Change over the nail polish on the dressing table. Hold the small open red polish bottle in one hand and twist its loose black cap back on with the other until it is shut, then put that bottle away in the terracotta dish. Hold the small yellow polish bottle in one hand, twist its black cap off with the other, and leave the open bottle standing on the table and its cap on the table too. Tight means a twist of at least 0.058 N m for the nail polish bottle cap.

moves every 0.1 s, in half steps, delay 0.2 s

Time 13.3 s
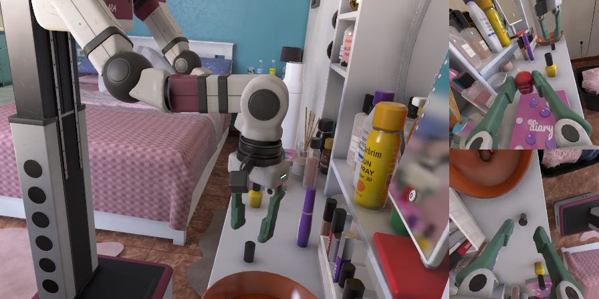C520 R516579371500600500422499562038e462522399 L535573442523514404403511478029e475530515

R501500502499500498500
hold
R498500501
hold
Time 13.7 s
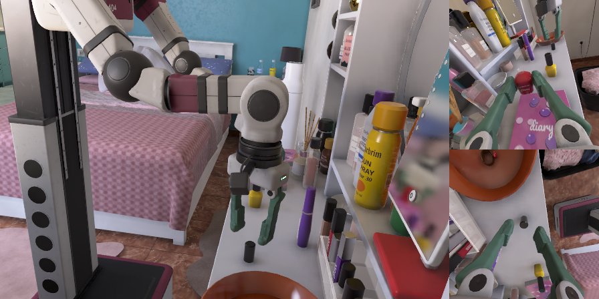C520 R517579371500600500422500562038e461523398 L535573442523514404403510478029e475530515

hold
hold
R500514500
R502530499
R502536499
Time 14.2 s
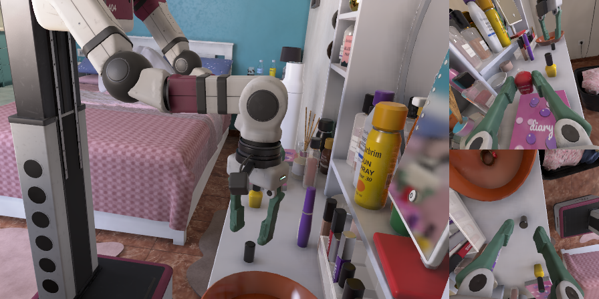C520 R516580371500600500422500562038e461523399 L535573442523514404403510478029e475530515

R502534499500500500500
R502526499
R500518500
R500510500
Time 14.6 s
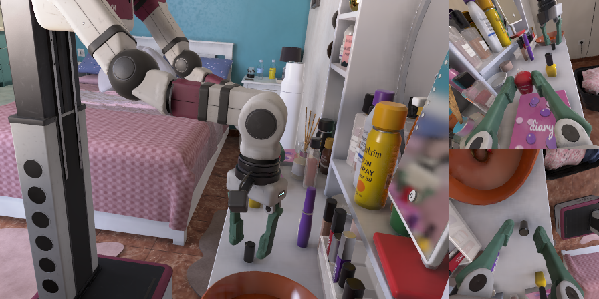C520 R517588370499600500422500562038e464521401 L535573442523514404403511478029e475530515

hold
hold
R498498501500500500474
hold
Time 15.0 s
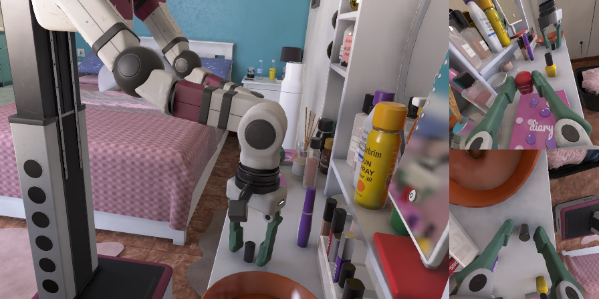C520 R517589370500600500422500562038e465521401 L535573442523514404403510478029e475530515

hold
hold
hold
hold
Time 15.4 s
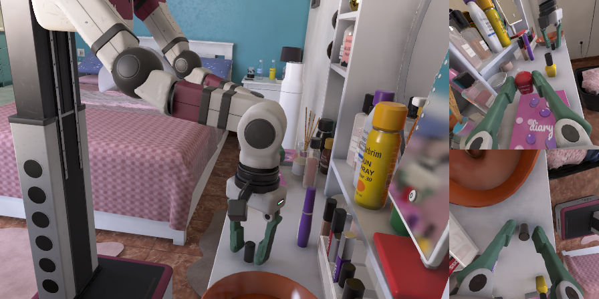C520 R516589370500600500422500562024e465521401 L535573442523514404403510478029e475530515

hold
R500500500
R500500500500500500496
hold
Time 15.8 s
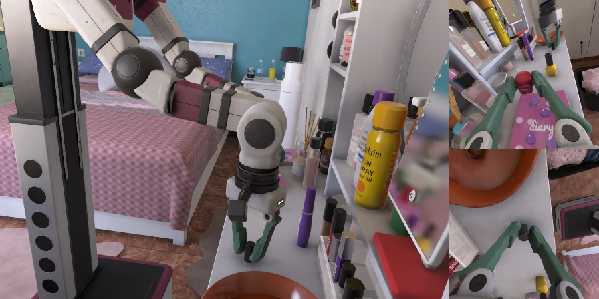C520 R516589370500600500422500562016e465521401 L535573442523514404403510478029e475530515

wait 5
R501476502
R504454507500494500500
R514444531502472499500
R523444558504448498500
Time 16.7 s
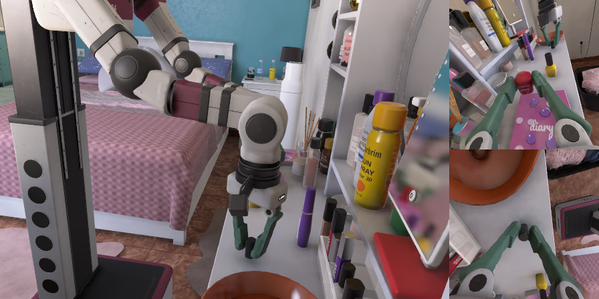C520 R517584371500600500420500561016e463522400 L535573442523514404403510478029e475530515

R531454576504432498500
R534466586504426498500
R532472587504424498500
R527476587503422496500
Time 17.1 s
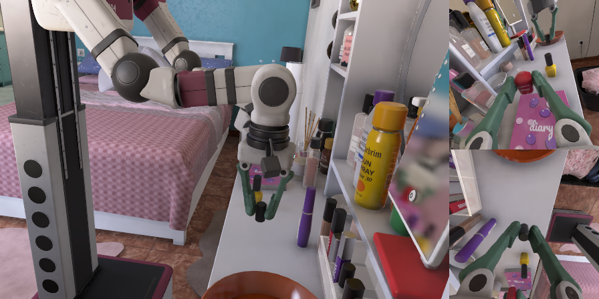C520 R523574386502600502402501518016e465524406 L535573442523514404403511478029e475530515

R526476588502422495500
R523476587502424495500
R522474586502424495500
R519474585501424493500
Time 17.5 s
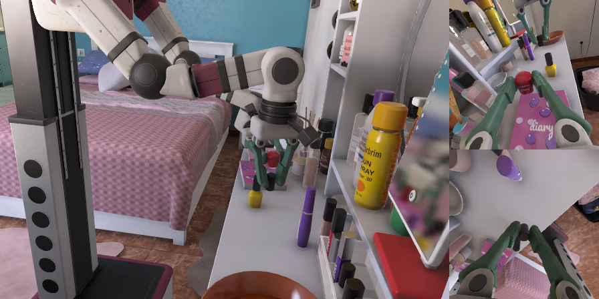C520 R529569405503600504408505460016e469525418 L535573442523514404403510478029e475530515

R516472587500424491500
R513470586500424491500
R510472580501428493500
R505476574501432493500
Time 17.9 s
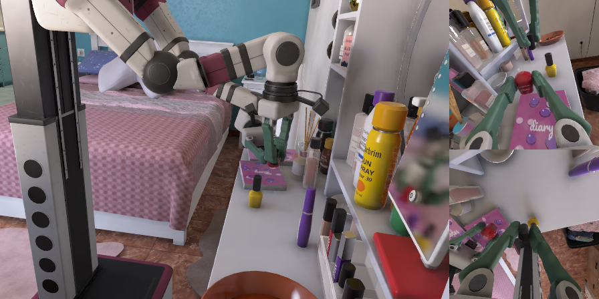C520 R533563424506600507446509416016e471524430 L535573442523514404403510478029e475530515

R504482563500442491500
R502490551499454494500
R502502535500468496500
R502512521501482497500
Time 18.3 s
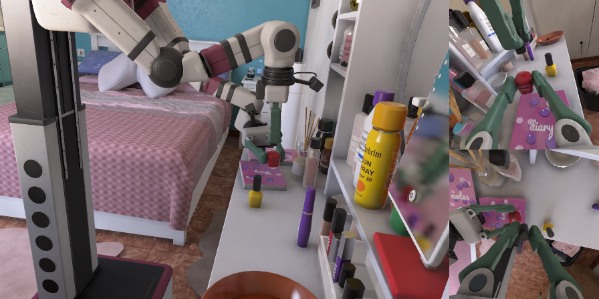C520 R534559438508599509488510401016e471523439 L535573442523514404403510478029e475530515

R500512509
R499504503500498500500
hold
hold
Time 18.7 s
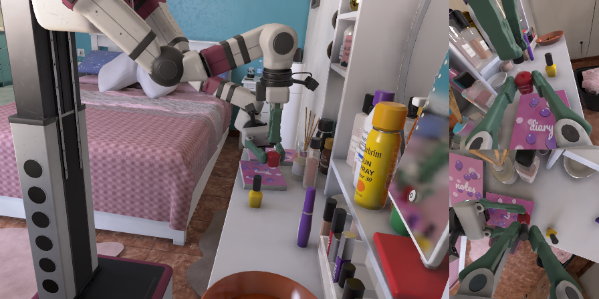C520 R534561441508599510496510401016e471523441 L535573442523514404403510478029e475530515

hold
R501504502
R504508503
R504508503
R503506501
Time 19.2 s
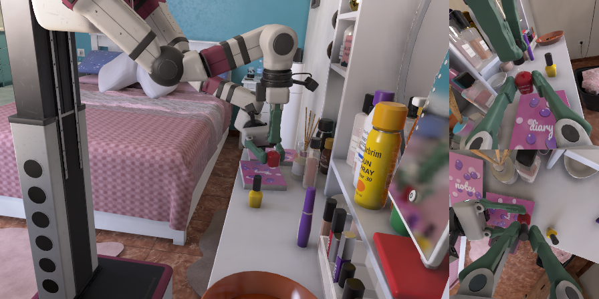C520 R534562441508599510496510401016e471522441 L535573442523514404403511478029e475530515

R500506500
R500508500
R500510500
R501508502
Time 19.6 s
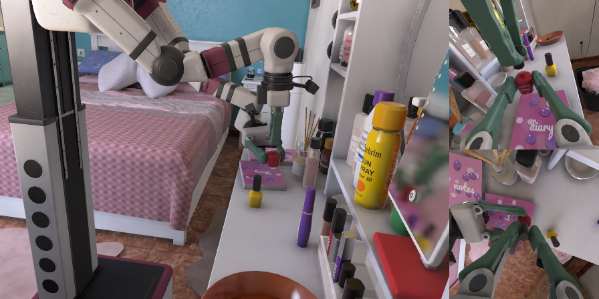C520 R535563441508599510496510401016e471523441 L535573442523514404403510478029e475530515

R499506503
R498506501
hold
R500502500
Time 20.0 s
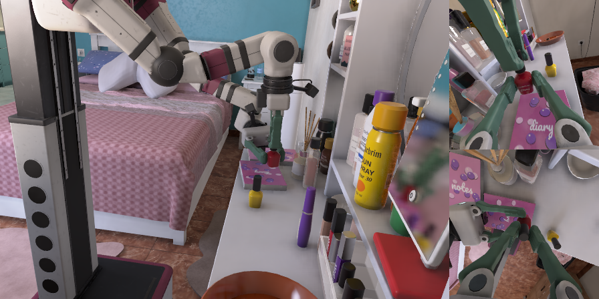C520 R535565442508599510496510401016e471523441 L535573442523514404403510478029e475530515

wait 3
R500502500500500500509
hold
R500502500500500500504
hold
hold
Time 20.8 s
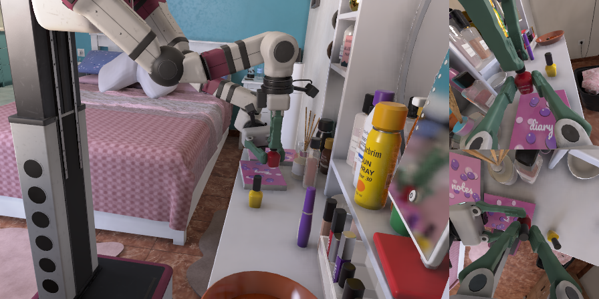C520 R535565442508599510496510401016e471523441 L535573442523514404403510478029e475530515

hold
hold
hold
R498502501503528501500
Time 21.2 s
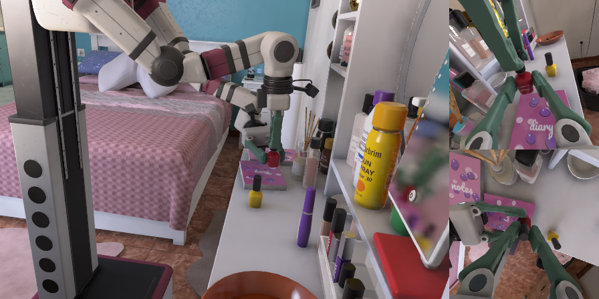C520 R535565442508599510496510401016e471523441 L535573442523514404403510478029e475530515

R498504501505558504500
R498504501506582508500
R500502500508598512500
R500502500510606511500
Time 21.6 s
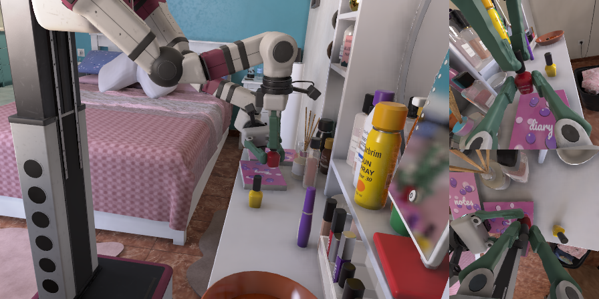C520 R535565442509599510460513409016e470523441 L535573442523514404403510478029e475530515

R501502502510608511500
R499504503510608511500
R499502503510606511500
R499502503510606511500
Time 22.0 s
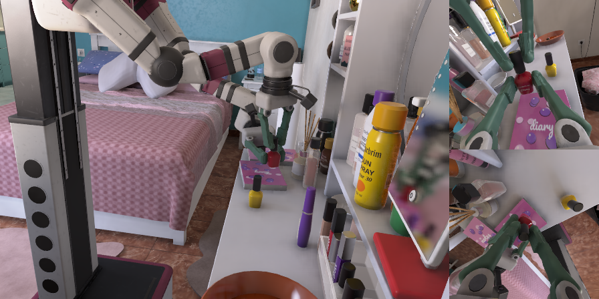C520 R535565441509599510406512468016e470523441 L535573442523514404403510478029e475530515

R501502502510608511500
R501502502510608511500
R501502502510606511500
R501502502510606511500
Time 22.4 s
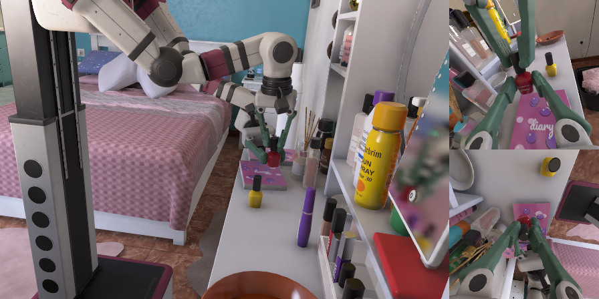C520 R535565441509599510411503546016e470523441 L535573442523514404403510478029e475530515

R501502502510608511500
R501502502508608512500
R501502502508608512500
R503502501509606509500
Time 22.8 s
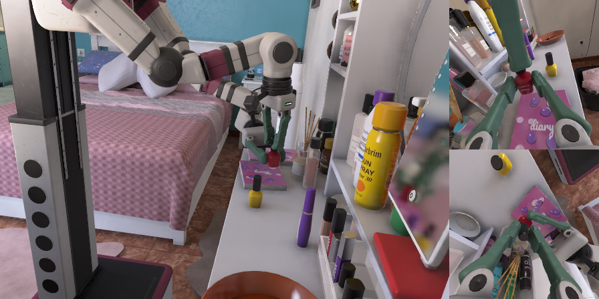C520 R534565442508599510472493596016e470523441 L535573442523514404403510478029e475530515

R503502501509606509500
R502502499510608511500
R502502499510608511500
R502502499510608511500
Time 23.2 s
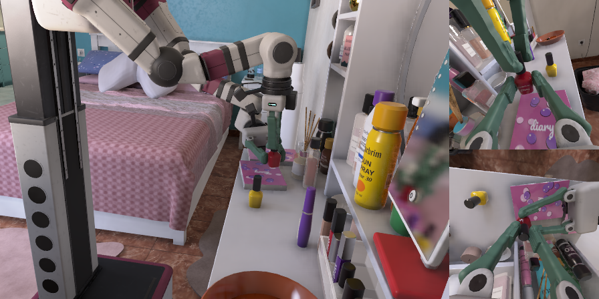C520 R534565442508599510550487586016e470523441 L535573442523514404403510478029e475530515

R502502499507608510500
R502502499507608510500
R500502500510608511500
R502502499510608511500
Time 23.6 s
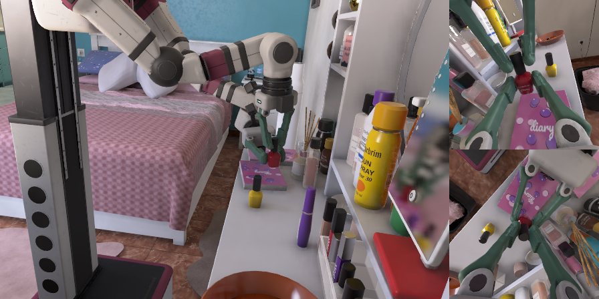C520 R535565442508599510597490522016e470523441 L535573442523514404403510478029e475530515

R502502499509606509500
R502502499507596510500
R501502502506582508500
R500502500505558504500
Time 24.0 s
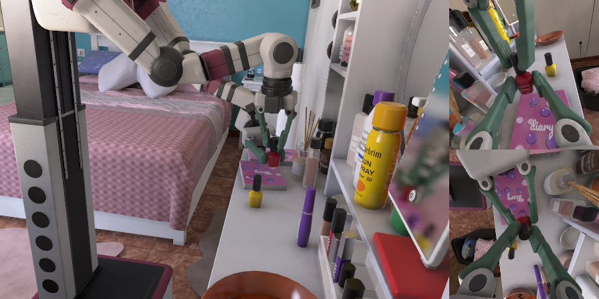C520 R535565442508599510586498448016e471523441 L535573442522514404403510479029e475530515

R500502500504536503500
R500502500504526503500
R502502499501522502500
R502502499501524502500
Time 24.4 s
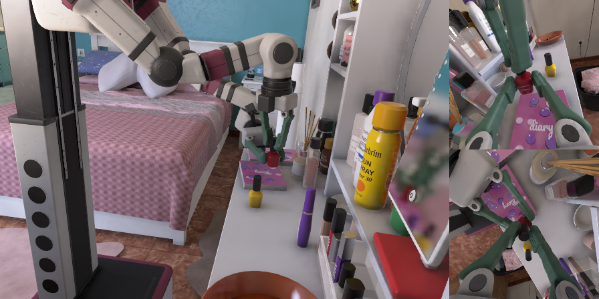C520 R535565442508599510565502424016e470523441 L535573442522514404403510479029e475530515

R500502500501524502500
R500502500501520502500
R500502500503518501500
R499502498503518501500
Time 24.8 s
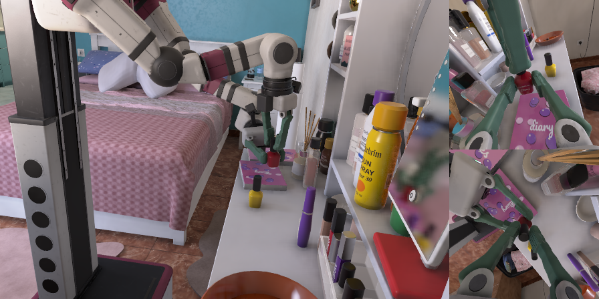C520 R535565442509599510553504416016e470523442 L535573442522514404403510479029e475530515

R500500500500496500500 L500500500500500500500
hold
hold
hold
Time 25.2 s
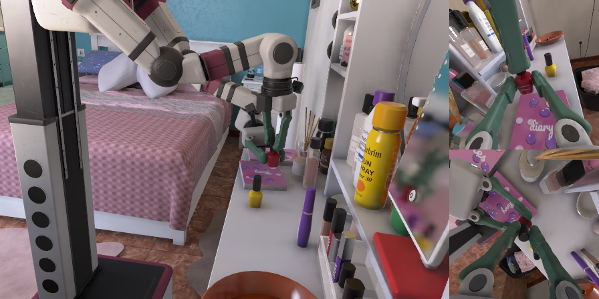C520 R535565442509599510552504415016e471523441 L535573442523514404403510479029e475530515

hold
R498500501498500501518
hold
hold
hold
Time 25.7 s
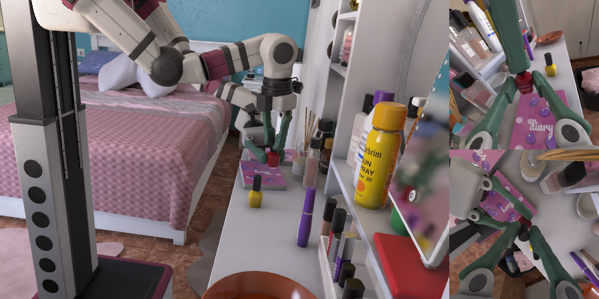C520 R535565442509599510552504415016e471523442 L535573442523514404403510479029e475530515

hold
hold
hold
hold
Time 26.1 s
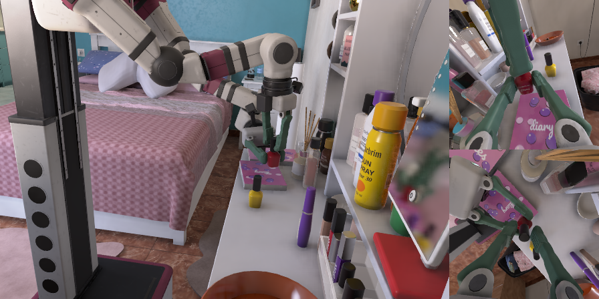C520 R535565442508599510552504415034e471523442 L535573442522514404403510479029e476530515

R500498500499494498500
R499498498498474496500 L497500499499500503500
R499500498497450495500 L497500499498500505500
R499500498495426494500 L497500499497500508500
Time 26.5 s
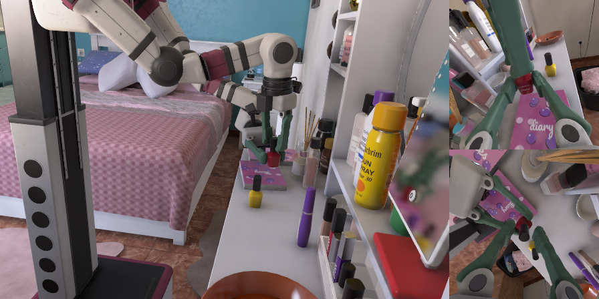C520 R535565442509599510559502420034e470523442 L535573442522514404403510479029e475530515

R500498500491410491500 L497500499498498510500
R500498500491404491500 L496500500498498510500
R498498501493404490500 L496498500497500511500
R497498499493404490500 L496498500497500511500
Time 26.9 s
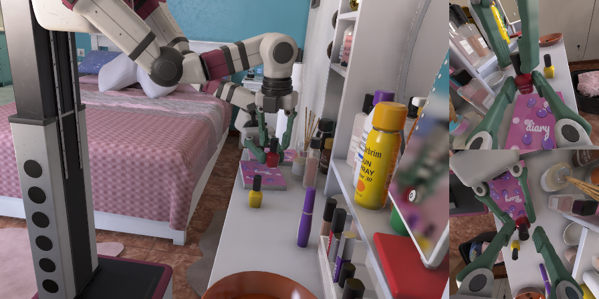C520 R535565442509599510595495471034e470523442 L534573442522514404402502478029e474530515

R497498499491402491500 L497498499498498510500
R499498498491402491500 L496500497498498510500
R500498500493404490500 L496500500497500511500
R500498500493404490500 L496500500497500511500
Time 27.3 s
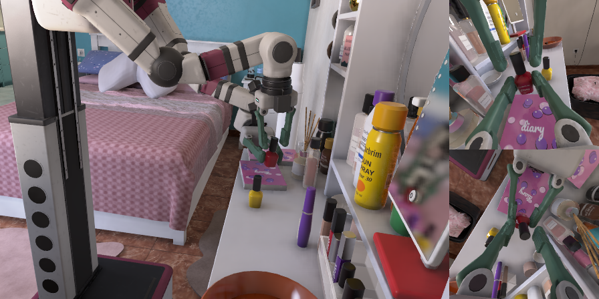C520 R534565442509599510589488543034e470523441 L533573441522514403403494477029e473531515

R498498501491404491500 L497498499498500510500
R497498499491404491500 L497498499498498510500
R497498499493406490500 L496500500498498510500
R499498498494418492500 L496498500498500510500
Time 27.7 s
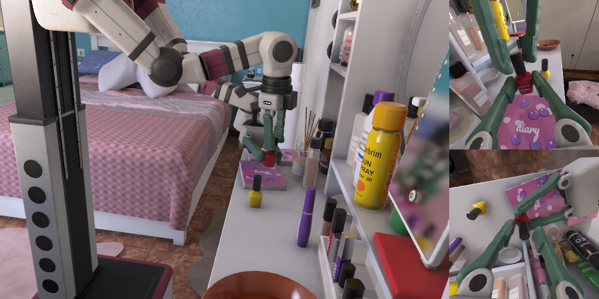C520 R534564442508599510536488592034e470523441 L533573441521514403404486477029e473531515

R500498500495434494500 L497498499497500508500
R500500500495450496500
R498500501496466497466 L500500500499500503500
R498500501499482498500
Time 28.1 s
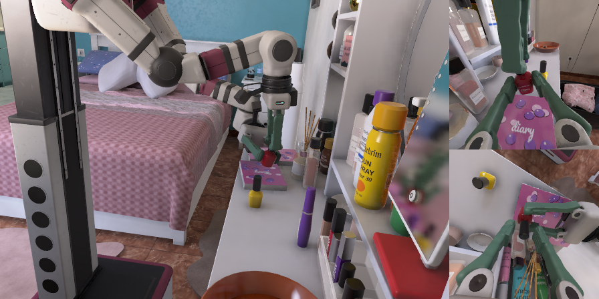C520 R534564441508599510485491598034e470523441 L532573441521514403405480477029e472532515

hold
hold
hold
hold
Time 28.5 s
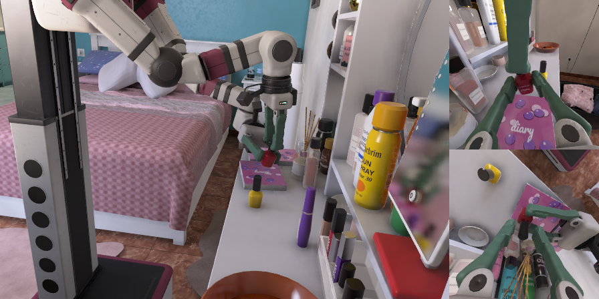C520 R534564442508599510477492597028e470523441 L532573441520514403405479477029e472532515

hold
hold
hold
R500498500
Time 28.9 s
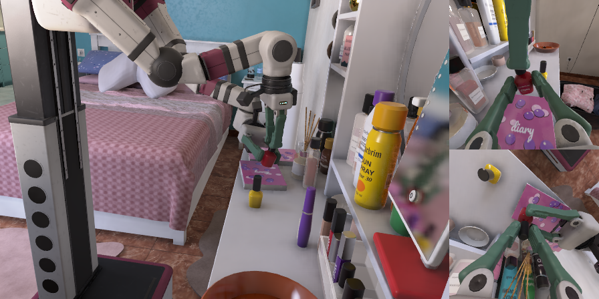C520 R534564442508599510477492597016e470523441 L532573441520514403405479477029e472532515

hold
hold
L498500501500500500530
hold
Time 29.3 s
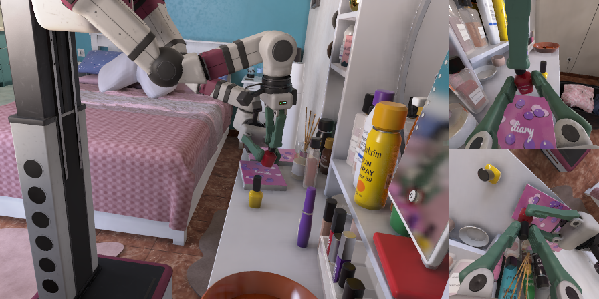C520 R534564442508599510477492597015e470523441 L532573441520514403405479477029e472532515

hold
hold
hold
hold
hold
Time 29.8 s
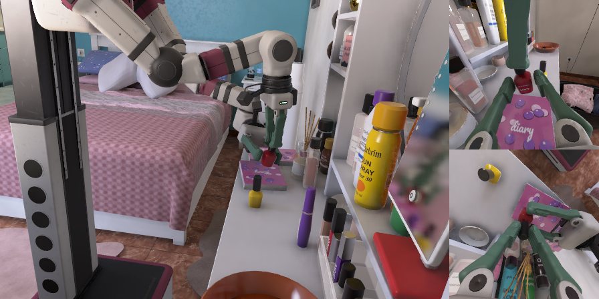C520 R534564442508599510477492597015e470523441 L532573441520514403405479477045e472532515

hold
hold
R503496485
R507488461
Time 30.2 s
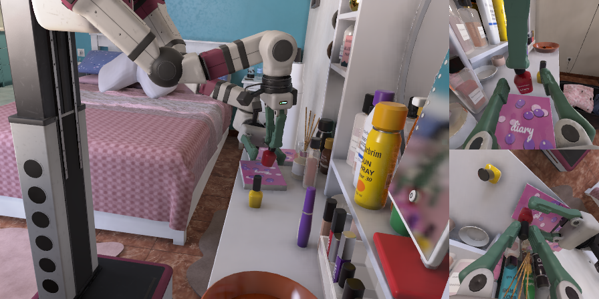C520 R534564442508599510477492597015e470523441 L532573441520514403405479477059e472532515

R508478433499506498500
R508470410499516498500
R502470395497524499500
R494474388497530499500
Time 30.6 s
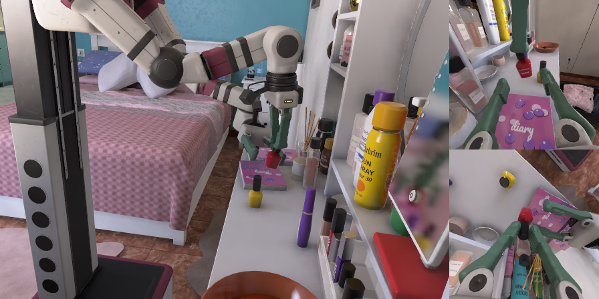C520 R536560428510599509482493598015e472522431 L532573441520514403405479477059e472532515

R487482385496536497500
R482492383495538496500
R478500383495536496500
R473504383495536496500
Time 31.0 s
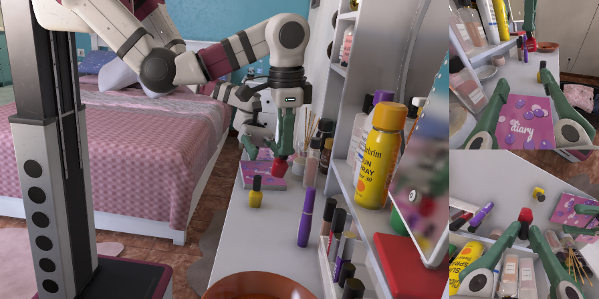C520 R533556403513599504508495600015e470522414 L532573441520514403405479477059e472532515

R470502385493536495500 L502500499500500496500
R466500387493536495500 L503500501502500490500
R462502389495534494500 L505498502505500484500
R458502389494534492500 L505498502505502479500
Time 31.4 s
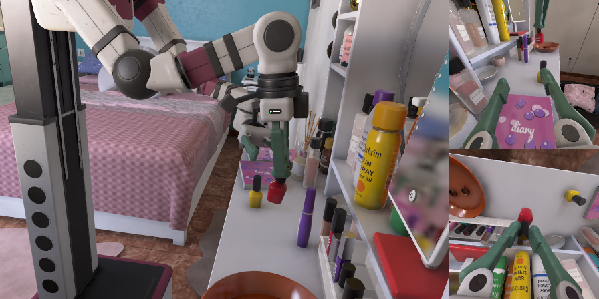C520 R527557377517599496535498594015e462522398 L532573441521514403404483477059e472532515

R457502392492534493500 L505498502504502478500
R458502398492532493500 L505500502504502478500
R461510408492528493500 L505502502504502482500
R462522418492524493500 L505500502503502485500
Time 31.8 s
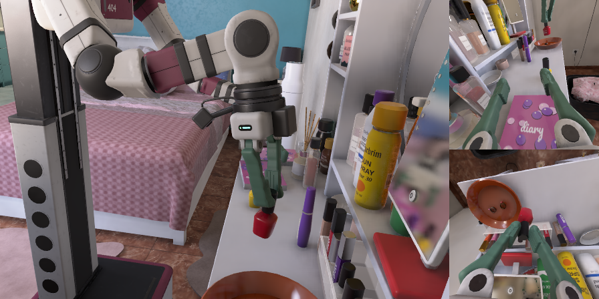C520 R518557353520597487557500582015e452519385 L534573442522514403402500478059e473531515

R467532432492520493500 L505498502502500487500
R472540447495516494500 L503498501503500492500
R482546465495512496500 L500500500502500495500
R490550485 L500500500
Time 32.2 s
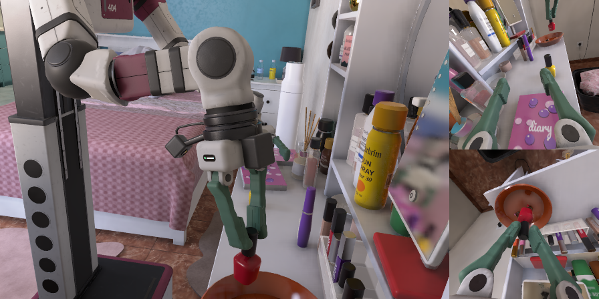C520 R510564338522595479570500572015e446519380 L535573442522514404403509479059e474530515

R499546498
R502538504
R502528504
R499520503500500500524
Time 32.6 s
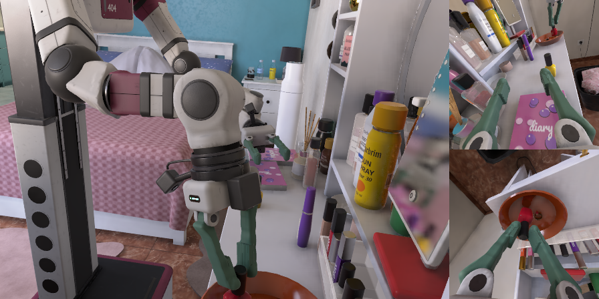C520 R509574335522595477571500570015e447521383 L535573442523514404403511479059e474530515

R498512501
hold
hold
hold
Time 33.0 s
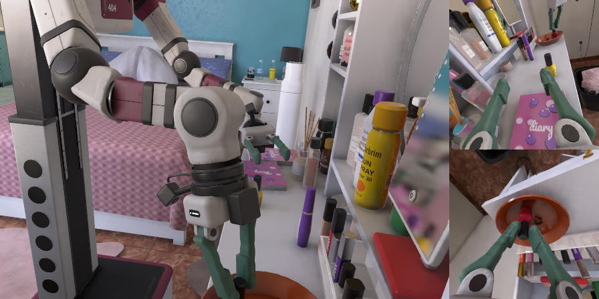C520 R509577335522595477571500570016e447521384 L535573442523514404403511479059e474530515

hold
hold
hold
hold
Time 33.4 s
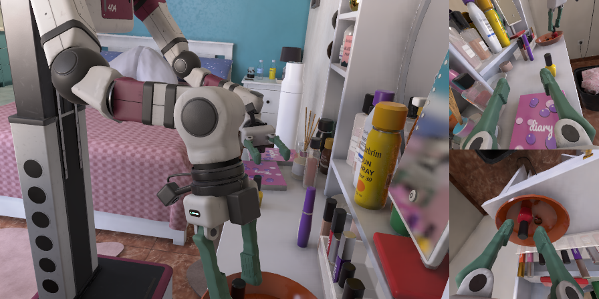C520 R509577336522595477571500570039e447521384 L535573442523514404403511479059e474530515

hold
R500474500
R501452506500502500500
R507450535504510500500
R513462568510518502500
R518482595513526504500
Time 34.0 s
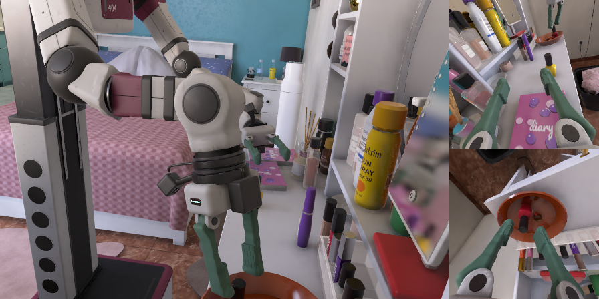C520 R509571337521595477573500569039e445521383 L535573442523514404403511479059e474530515

R520498609515530503500
R521504615515530503500
R520506616515530503500
R521506613514532506500
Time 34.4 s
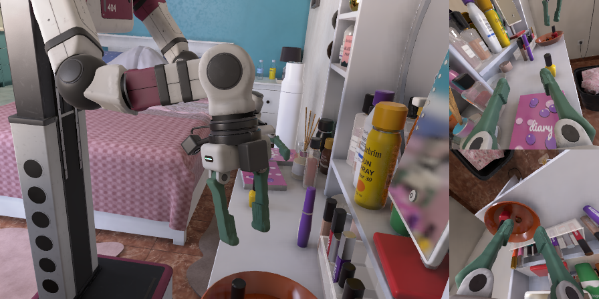C520 R513567358516597483585495553039e449527392 L535573442523514404403511479059e474530515

R521506613514532506500
R521506615513530507500
R521506613513530507500
R519504610513530507500
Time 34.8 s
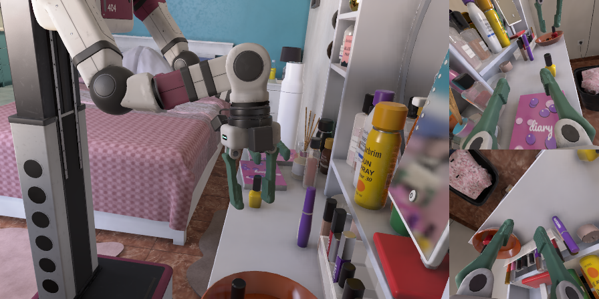C520 R518569383510599490595494531039e457531408 L535573442523514404403511479059e474530515

R518504603510528506500
R515504589508524507500
R513504572507518505500
R510502554506514503500
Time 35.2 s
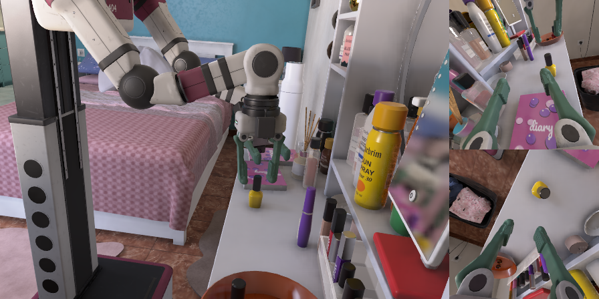C520 R522570406503600496600497509039e463530423 L535573442523514404403511479059e474530515

R505502536504510503500
R503500519
R501500506
hold
